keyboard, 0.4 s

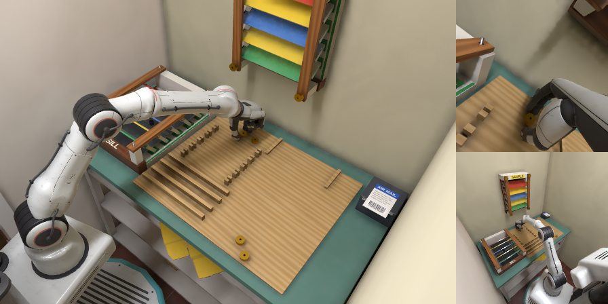R 75 1002 1081, 3 100 4, 62 -5 78, 42, tips 21 35 177, 33 98 178, 9 98 178, -14 57 94, -30 55 85. Base. Camera 1034, 1 72 70, 100 -2 0

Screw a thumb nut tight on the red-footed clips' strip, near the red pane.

> f1 s1 x4 thumb 0 3 0 index 0 -1 0 middle 0 -1 0
